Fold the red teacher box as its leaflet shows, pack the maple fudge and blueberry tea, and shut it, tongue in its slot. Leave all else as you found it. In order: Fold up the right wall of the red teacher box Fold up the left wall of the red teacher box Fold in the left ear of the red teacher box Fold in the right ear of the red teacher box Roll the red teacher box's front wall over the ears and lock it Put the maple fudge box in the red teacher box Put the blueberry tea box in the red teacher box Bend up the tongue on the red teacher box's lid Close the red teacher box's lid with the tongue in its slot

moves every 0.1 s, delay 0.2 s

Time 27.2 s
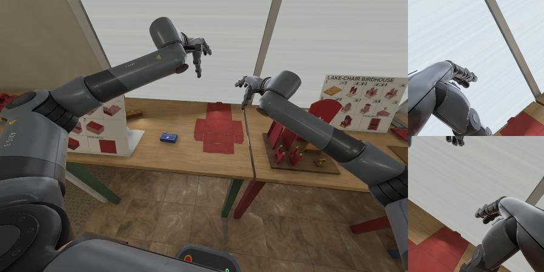C546 R541575391476589539493458590096t517487622i529606623m506607625r482607621e605566278 L499546407531587538472546416096t517513622i529394623m506393625r482393621e410543314 E511546

R500499500
hold
hold
hold
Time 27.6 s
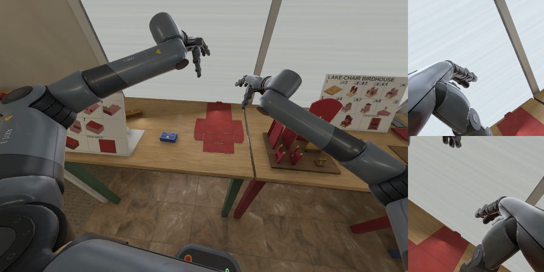C546 R541575391476589539493458590096t517487622i529606623m506607625r482607621e605566278 L498546408531589534476542413096t517513622i529394623m506393625r482393621e410541314 E511546

Lm500504500
Lm500524498r501516502
Lm500551481r504543493
Li500501500m500556457r505562466
Lm500536456r503549447
Lm500514472r501524454
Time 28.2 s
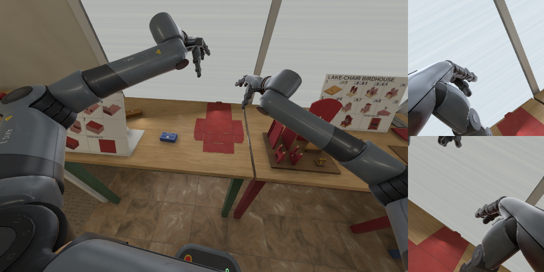C546 R541575391476589539493458590096t517487622i529606623m506607625r482607621e605566278 L498546407531589534475542413084t517513622i529394623m506431616r485423620e410541314 E511546

hold
Lm500502495
Lr500500498
Rm500496500 Lm500500497
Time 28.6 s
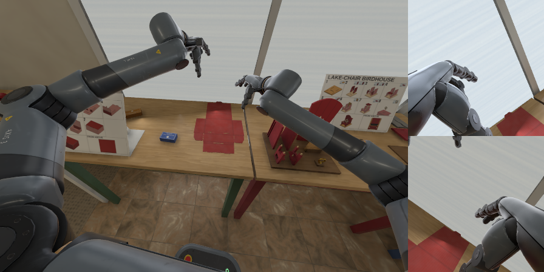C546 R541575391476589539493458590096t517487622i529606623m506607625r482607621e605566278 L498546407531589534475542413071t517513622i529395624m506456579r487460568e410541314 E511546

Rm500476498r501485502
Rm500450481r504457493
Ri500499500m500444457r505437466
Rm500463457r503450448
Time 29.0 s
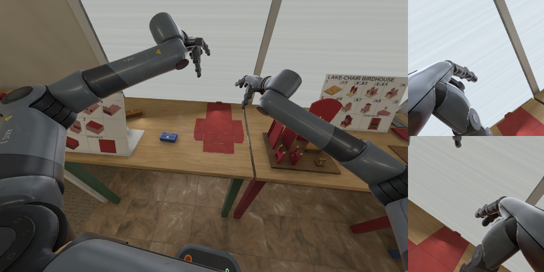C546 R541575391476589539493458590095t517487622i529606623m506592624r483599622e605566278 L498546407531589534475542413071t517513622i529395624m506456575r487460567e410541314 E511546

Rm500485472r501476454
Rm500497491
Rm500499494r500500492
R500501500m500500496 L500501500
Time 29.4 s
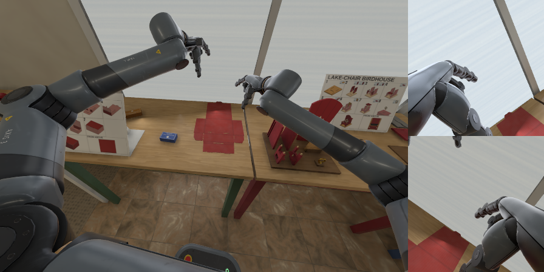C546 R541575391476589539493458590071t517487622i529605624m506544580r487540571e605566278 L498546407531589534475542413071t517513622i529395624m506456575r487460567e410541314 E511546

R498511501500501500500 L503517503
R496524502t500502501i500499501 L508538508500499499500t500498501i500501501
R494533503 L510551512
R494535504 L511554513e509523505
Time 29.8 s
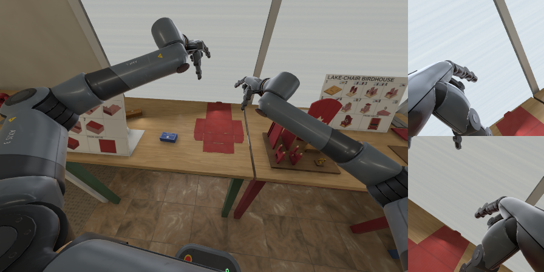C546 R541578391476589540493458590071t517487622i529605624m506544575r487540567e605567278 L499551409531589534476542413071t517513622i529395623m506456575r487460567e410542315 E511546

R495534503500501500500 L511553512
R494533502t500502501i500498501 L511551510500499500500t500498501i500502501
R494532502 L510550510
R494533503e490515498 L510552511501499500500
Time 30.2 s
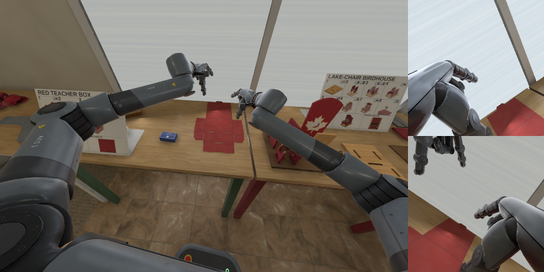C546 R538592392476589540494458591068t517489623i529604624m506544575r487540567e602575277 L504573414531589534477542412068t517511623i529396624m506456575r487460567e414552316 E511546

R495533503500501500500e489514498 L511552512
R495533503t500502500i500499500e488516497 L511551511t500498500i500501500
R495533502501501500500t500502501e487518498 L511551510500499499500t500498501
R494534502t500510502i500491502m500500498r500500498e487518498 L510552511t500490502i500509502m500500498r500500498
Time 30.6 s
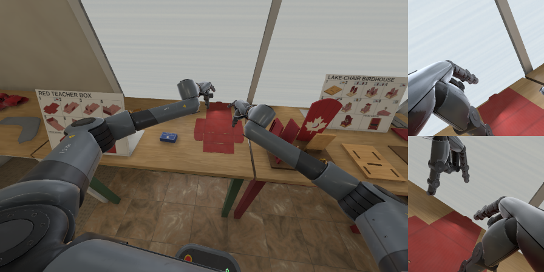C546 R536607394477589540495458591065t517491623i529601625m506544575r487540567e597583276 L509596418530589535477542412065t517509623i529399625m506456575r487460567e422565317 E511546

R494533503500501500500t499502501i500501499m500500499r500500499 L510551512t499498500i500499499m500500499r500500499
R494532503t500507502i500496501m500500499r500500499 L510549512501499500500t500493502i500504501m500500499r500500499
R497525501t500515502i499489501m500500497r500500497 L507537507t500485502i499511501m500500497r500500497
R499515500t501524502i499479501 L503519502t501476503i499521501
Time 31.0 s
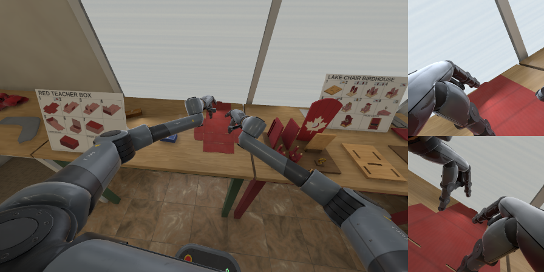C546 R533621395477589540496458591055t517497624i528592627m506544574r487540566e592589276 L513618423531589535478542412055t517504624i528408627m506456574r487460566e433576317 E511546

R500509500t500492498i501511497m500500501r500500501 L500509500t500480501i499519500m500500497r500500497
R500508499t500489498i502514498 L499508500t500515497i502483497m500500503r500500503
R500506499t499481497i502519497m500500503r500500503 L500506500t500512499i502484499m500500502r500500502
Lt499522497i502478497m500500504r500500503
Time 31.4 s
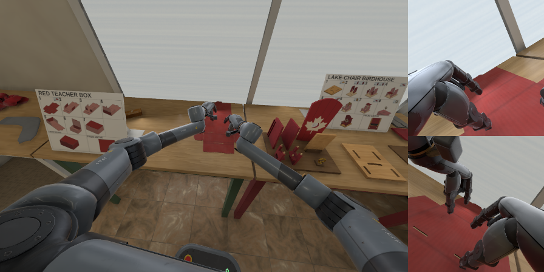C546 R533628395477589540496458591042t517507626i527587628m506544573r487540565e588593275 L514627425530588535479542412024t517482627i526427628m506456571r487460563e441582315 E511546

Rt499490498 Lt500513498
Rt499490497 Lt500513497
Rt500490497 Lt499511497r500500501
Rt500491498
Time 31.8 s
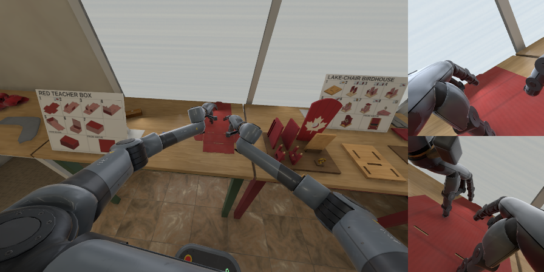C546 R533628395477589540496458591057t517498625i528599625m506544575r487540567e588594275 L515628425530588536479543412056t517502625i528403626m506456575r487460566e442583315 E511546

R501504500t500491498 L500503500t499508498
R501505500 L499505500
R500506498t499492498 L499507498
R498506494 L497507494
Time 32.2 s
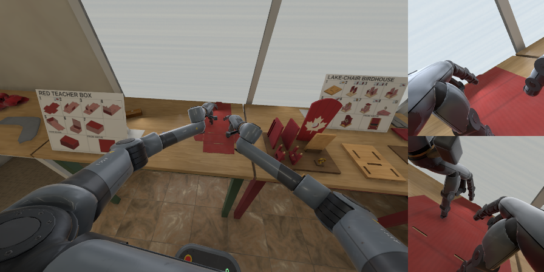C546 R533628395477589540496458591060t517494624i528599625m506544575r487540567e588594275 L515627425530588535479543412062t517507624i528402625m506456575r487460567e442583315 E511546

R496506488 L495507488
R494506481 L492506482e477507492
R492507475 L491506476
R490507471 L489506471t499508497
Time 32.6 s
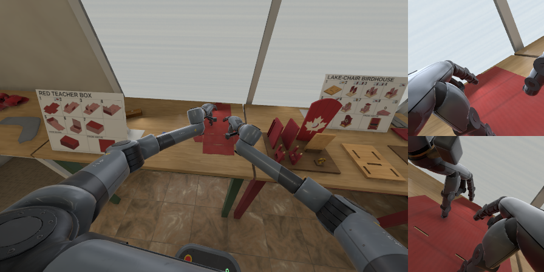C546 R532628392477589540496458591061t516494624i528599625m506544575r487540567e588595274 L513628421530589535479542412060t517505624i528401625m506456575r487460567e439584314 E511546

R489507468t501492498e506513479 L488506468
R488507467e506512478 L488506467
R488507466e504513478 L488506467t498508498
R488507466e503513477 L487506466t498508498
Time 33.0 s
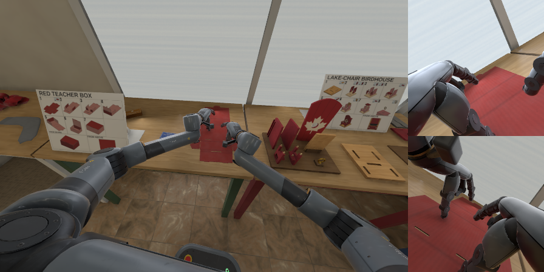C546 R527628380477589540496458591061t516494624i528599625m506544575r487540567e591599266 L509628409530588536479543412061t518506623i528401625m506456575r487460567e426587309 E511546

R487508466t502492498e501513477 L487506466
R487508467e500512477 L488507467t499508498
R489508469e500511478 L489507470
R490508472e499510480 L490507473
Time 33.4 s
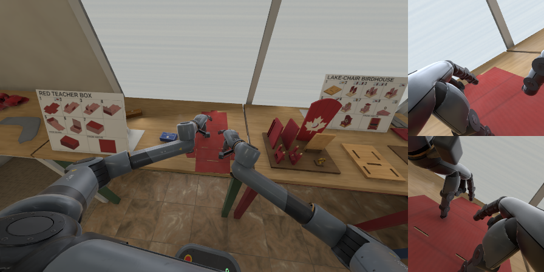C546 R522628366477589540496458591061t516494624i528599625m506544575r487540567e593603258 L504628395530588536479543412061t516506623i528401625m506456575r487460567e414589302 E511546

R492508478e499508484 L493507478
R494508485 L495507484
R496508491 L496507491t500509497
R498508495t502491497 L498507496
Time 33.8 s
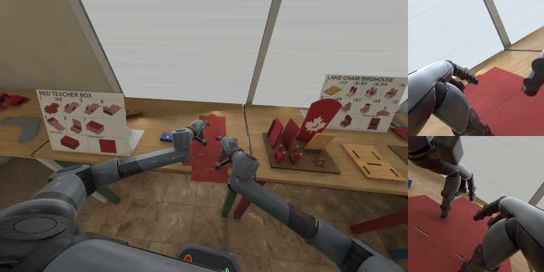C546 R519628355477589540496458591060t516494624i528599625m506544575r487540567e594606251 L501628384530588536479543412061t516506624i528401625m506456575r487460567e407590296 E511546

hold
hold
Rt503489497
R499503501499497499500t501499500
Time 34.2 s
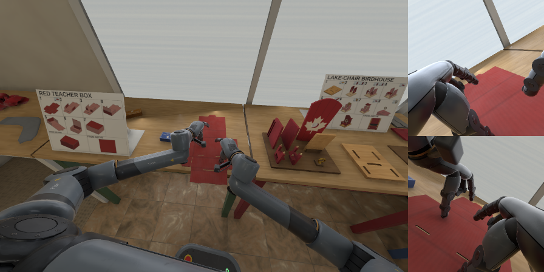C546 R518628354477589540496458591059t516495623i528599625m506544575r487540567e594607250 L500628383530588535479542412060t516506623i528401625m506456575r487460567e405590294 E511546

R498494502497491497500t501506501i500495501m500500499r500500499 L499506499
R501489506495486496500t500516502i499487502m500500497r500500497 Lt500510497
R507489510495483496500t500527502i498477502
R512493512495483496500t501523500i499479500m500500497r500500497
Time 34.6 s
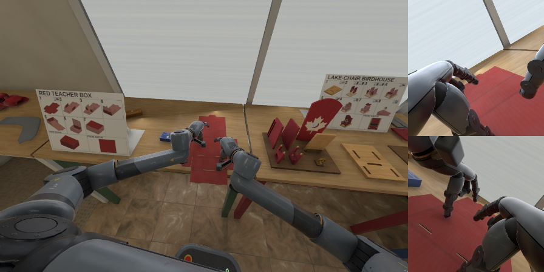C546 R518626354477591535487461591057t517497624i528596626m506544574r487540566e597604252 L500628383530589535479542412060t517506623i528401625m506456575r487460567e405590294 E511546

R514497514495483495500t500494499i501508498m500500503r500500503 Lt500509498
R515499514495483494500t499488496i501514498m500500503r500500503
R516501513495483494500t499487497i501510497 Lt500507498
R516502512495483494500t500503499i500495499m500500499r500500499
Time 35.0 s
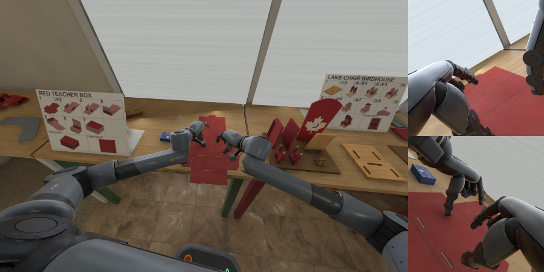C546 R522624358476595522461470587034t517513625i527584627m506544573r487540565e606588261 L500628383530588535479542412062t517507623i528401625m506456575r487460567e405590294 E511546

R517504513496484494500t500497500i500501500m500500501r500500501
R517507512496484493500t500501495i500498495 Lt500506498
R518510510497484493500t500500493i500498493m500500501r500500501e495466520 Lt500506499
R518512508498483493500t500502493 Lt500505499
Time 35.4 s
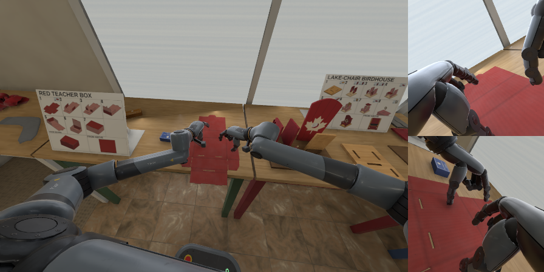C546 R530626363481598511438480576042t517507623i527588625m506544574r487540566e610570271 L500628382530589535479542412062t517507623i528401625m506456575r487460567e405590294 E511546

R518514507498483493500t500503493i500497493
R518515505498483493500t500504493i500496493 Lt500505499
R519515505498483493500t500505493i500496493 Lt500505499
R515514503499487494500t500504496i500496496 L500505500
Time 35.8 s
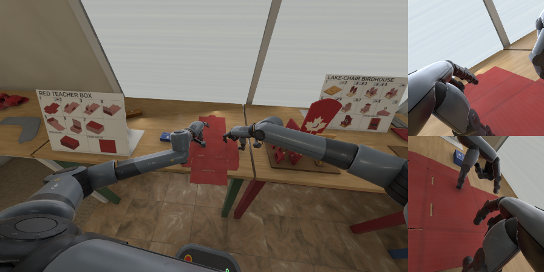C546 R538632366490599505420489559036t517510614i527582616m506544575r487540567e608560278 L500628382530589535479542412061t517506624i528401625m506456575r487460567e405590294 E511546

R507512502t500506499i499494499m500500498r500500498
R501511500500498499500t500501499i500498498m500500499r500501500
R499510500t500503499i500497499r500500499
R500509500t501506499i500495498m500500497r500500497 Lt499505499
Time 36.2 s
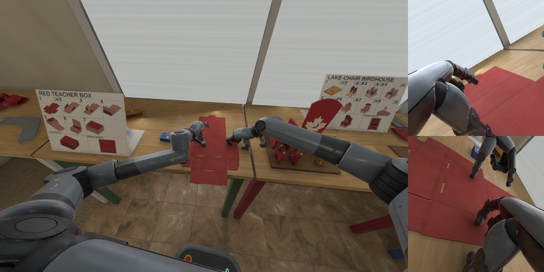C546 R543637367495600503411495546027t517516609i527576611m506544574r487540566e604563280 L500628382530589535479542412061t517507624i528401625m506456575r487460567e405590294 E511546

R500508500t500499500i500502500m500500501r500500501
hold
Rt500496501i501505501r500500502
Rt500495501
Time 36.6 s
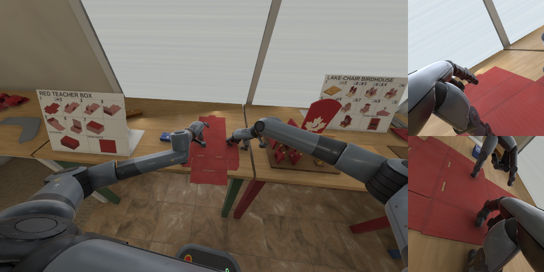C546 R543638368495600503411495546024t517518607i526574608m506544573r487540565e603564281 L500628383530588535479543412061t517506624i528401625m506456575r487460567e405590294 E511546

R499507498i501504501
R496507497t500495501
R492507496
R490507495e499498502
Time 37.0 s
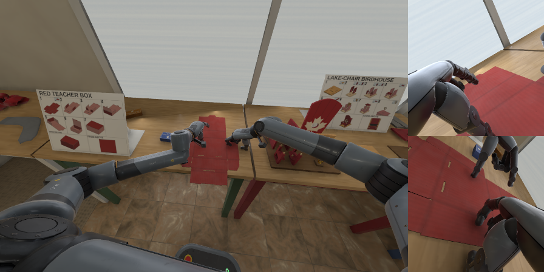C546 R542638368496600503411495546028t517516608i527578609m506544575r487540567e603564281 L500628383530588535479543412061t517506624i528401625m506456575r487460567e406590294 E511546

R489507496e499498501 L499505500
R490507498t503499500i500499500 Lt500505498
R491505498i500498500
R494500499500501502500t504500500
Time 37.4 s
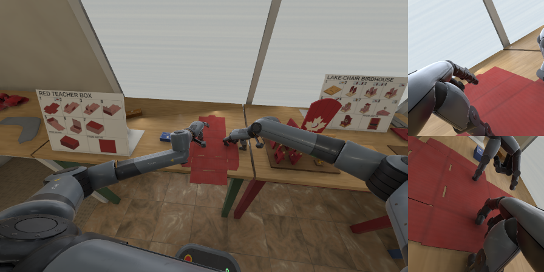C546 R539638367496600503411495546032t515513608i527580609m506544575r487540567e603562282 L500628383530588535479543412061t517506624i528401625m506456575r487460567e405590294 E511546

R496494499501501504500 Lt500505497
R496487500503502505500t503501500
R495481502503504507500t501502499 Lt500505497
R492478502503507510500 Lt501504498
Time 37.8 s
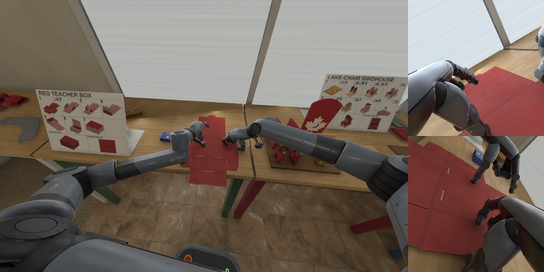C546 R537636366493600504412492546032t519512609i527578609m506544575r487540567e603562281 L500628382530589535479542412064t516510622i528401625m506456575r487460567e405590294 E511546

R489479503501510511500t499502499 Lt501502499
R487484504499512511500t498501500 Lt501503499
R486488505498513511500 Lt501501499
R486492505498515510500e502495499 Lt501502499
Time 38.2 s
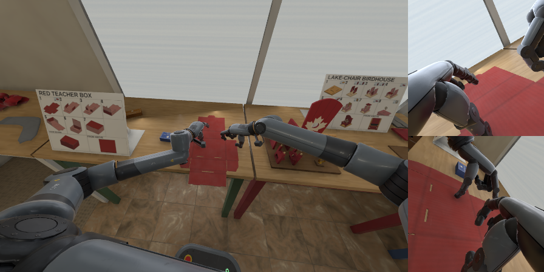C546 R532627367480598508420480556029t519515608i527578609m506544575r487540567e607561278 L500628382530589535479542412066t516511621i528401625m506456575r487460567e405590294 E511546

R486495505498516509500e500494502
R484498505499516509500e499507499
R481502504499516509500e497530493 Lt500501500
R481506503499516508500
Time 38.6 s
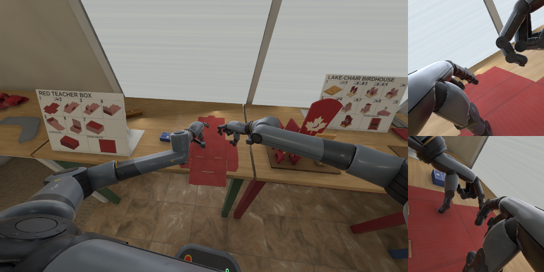C546 R526624370469595510438472573029t517515608i527578609m506544575r487540567e607560278 L500629382530589535479542412065t517511621i528401625m506456575r487460567e405590293 E511546

R484510503499516507500
R486513504500516507500
R490506503501515505500
R497489502502511501500
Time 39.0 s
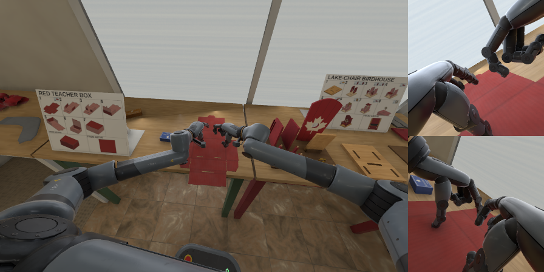C546 R518626371462591517459467585029t517515608i527578609m506544575r487540567e604576275 L500629382530589535479542412065t516510621i528401625m506456575r487460567e405590293 E511546

R500477501503507499500t500497502i500502502
R501476501503504499500
R500483502503503499500t500496505i500505506
R499491505503502499500
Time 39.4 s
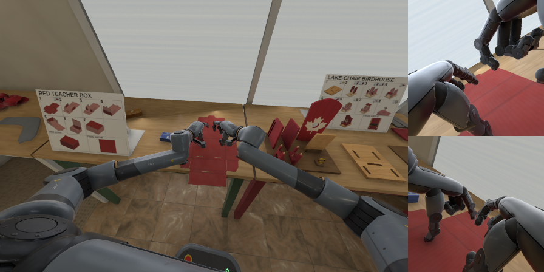C546 R516621372463589525473464589031t517514609i527579610m506544575r487540567e599588270 L500629382530589535479542412065t516510621i528401625m506456575r487460567e405590294 E511546

R498497505502502499500t499495506i500504506
R499501505502502499500t500497504i500503504
R500504503502502499500t500495506i500504506
R500507502502502499500t500497505
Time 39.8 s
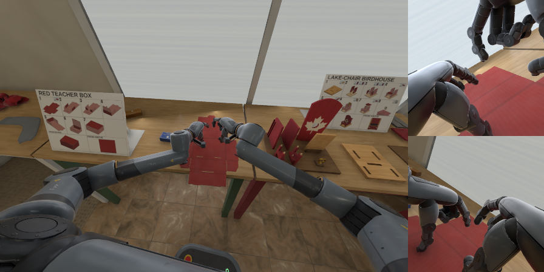C546 R516617374465589529475461589038t517509615i527584617m506544575r487540567e598589270 L500629382530589535479542412065t516510621i528401625m506456575r487460567e405590293 E511546

R500509501502502499500t500497505i500503505 Lt501501499
R500511502502502499500t500496505i500503504
R500511502502502499500t500496503i500504502
R500510502501502499500t500496502i500504501
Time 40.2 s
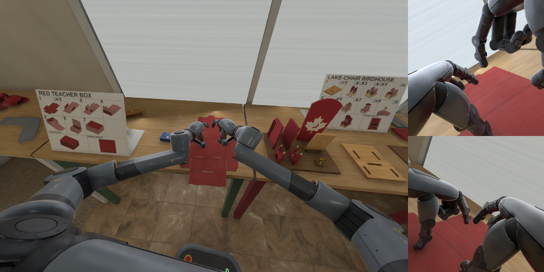C546 R516620375467589533477459588045t517505621i527589623m506544575r487540567e596593269 L500629382530589535479542412065t516510621i528401625m506456575r487460567e405590293 E511546

R500508502501502499500t500496500
R501507503t500495500i500504500
R503507503500502499500
R502506503t500495500i500505500
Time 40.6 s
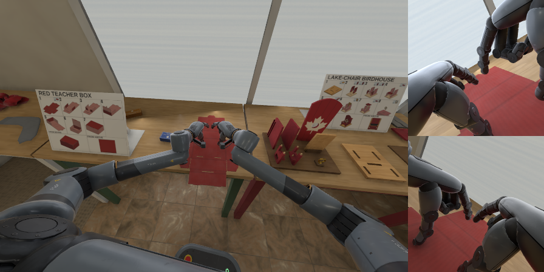C546 R516624376470588535479458588053t517499624i528594625m506544575r487540567e593596268 L500629382530589535479542412065t517510620i528401625m506456575r487460567e405590293 E511546

R501508502e498501500
R501511501e498502499
R501510500e498504498
Re498503498
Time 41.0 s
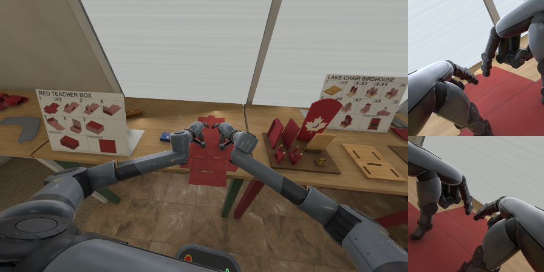C546 R517627377471589536480458588061t516494624i528599625m506544575r487540567e592597268 L500629382530589535479542412065t517510620i528401625m506456575r487460567e405590293 E511546

R500507500t501499500 Lt500502500
hold
hold
Rt501498500 L501504501
